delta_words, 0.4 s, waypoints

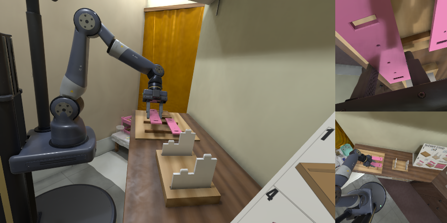R -31 227 673, 10 82 -56, 98 1 19, 44. Base. Camera 301, 4 28 96, 99 -13 0

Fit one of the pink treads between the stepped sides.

R right 9 up 61 near 52 tipaway 0 close 10
